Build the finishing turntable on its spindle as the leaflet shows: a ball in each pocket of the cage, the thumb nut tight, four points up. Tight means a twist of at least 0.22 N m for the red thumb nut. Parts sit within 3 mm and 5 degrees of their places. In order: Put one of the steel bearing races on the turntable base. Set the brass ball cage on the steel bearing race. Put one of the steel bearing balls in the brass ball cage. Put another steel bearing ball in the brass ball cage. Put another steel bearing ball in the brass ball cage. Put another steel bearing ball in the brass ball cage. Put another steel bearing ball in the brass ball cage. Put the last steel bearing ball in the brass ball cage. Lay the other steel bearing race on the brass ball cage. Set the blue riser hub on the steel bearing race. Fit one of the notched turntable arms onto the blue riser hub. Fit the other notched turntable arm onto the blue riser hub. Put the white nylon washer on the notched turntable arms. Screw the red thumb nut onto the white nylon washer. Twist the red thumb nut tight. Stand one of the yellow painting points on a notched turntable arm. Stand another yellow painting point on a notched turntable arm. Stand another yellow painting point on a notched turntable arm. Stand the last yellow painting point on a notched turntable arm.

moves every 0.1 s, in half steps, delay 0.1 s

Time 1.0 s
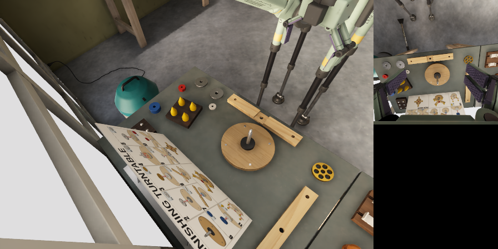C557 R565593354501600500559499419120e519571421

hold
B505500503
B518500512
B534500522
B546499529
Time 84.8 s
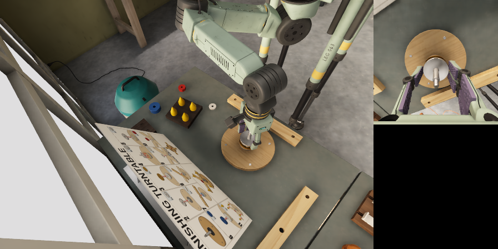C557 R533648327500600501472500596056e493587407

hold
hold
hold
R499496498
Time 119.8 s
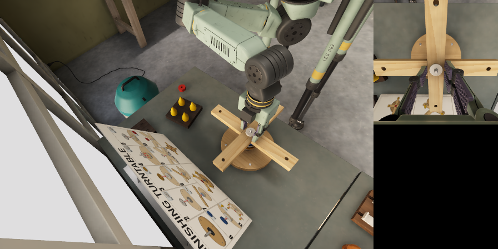C557 R532636327500600500568500427039e494583409

R470458540500506500500
R449464564500510500500
R436478580500512500500
R436494583502512499500
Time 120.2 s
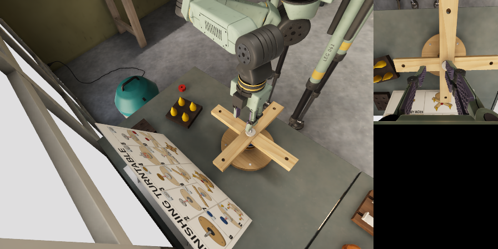C557 R526628335500600499565500424044e494582419

R436506583502514499500
R434512584503514500500
R437516582503512500500e516518590
R435522581501512502500e523518592
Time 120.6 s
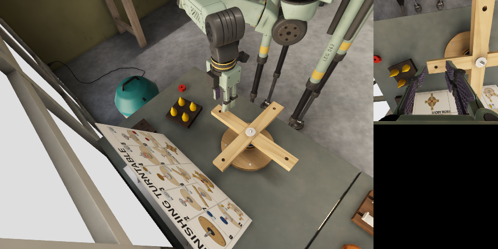C557 R511628354500600499557499418044e495587440

R435526581501512502500e535500590
R437530582502512499500e540500584
R439532578
R438536579501504502500
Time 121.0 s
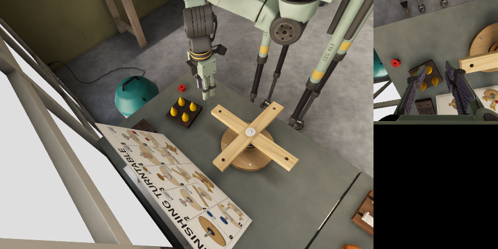C557 R497634371500600500550499413044e501589460

R438540579
R442542575
R442546575
R446544570
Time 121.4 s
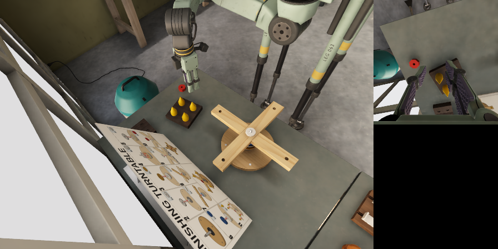C557 R484642389500600500548500412044e508598474

R459536551
R474524531
R487512516
hold
